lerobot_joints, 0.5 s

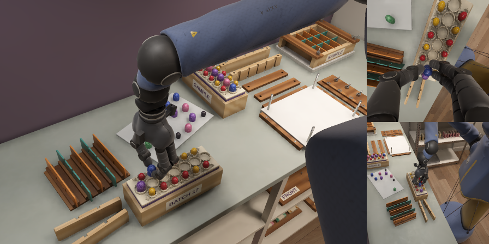R joints 124 4 -104 114 -66 26 -19, 550 176 155, 0 0 -100, -76 -65 0, 13, tips 0 -20 176, 15 12 176, -15 20 178. Torso joints 593. Camera -24 235 866, 70 -16 -69, -18 -98 4
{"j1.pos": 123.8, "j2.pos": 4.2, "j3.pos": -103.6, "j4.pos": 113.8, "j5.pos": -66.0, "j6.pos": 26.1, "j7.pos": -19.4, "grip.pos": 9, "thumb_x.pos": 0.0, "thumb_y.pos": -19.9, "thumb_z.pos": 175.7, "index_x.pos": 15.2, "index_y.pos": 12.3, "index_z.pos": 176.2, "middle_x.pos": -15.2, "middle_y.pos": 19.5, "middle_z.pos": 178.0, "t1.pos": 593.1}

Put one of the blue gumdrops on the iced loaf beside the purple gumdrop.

{"j1.pos": 122.9, "j2.pos": 4.0, "j3.pos": -103.8, "j4.pos": 114.6, "j5.pos": -65.7, "j6.pos": 25.1, "j7.pos": -18.6, "grip.pos": 0, "thumb_x.pos": 0.0, "thumb_y.pos": -16.1, "thumb_z.pos": 174.4, "index_x.pos": 15.2, "index_y.pos": 12.0, "index_z.pos": 176.1, "middle_x.pos": -15.2, "middle_y.pos": 14.4, "middle_z.pos": 176.2, "t1.pos": 593.2}
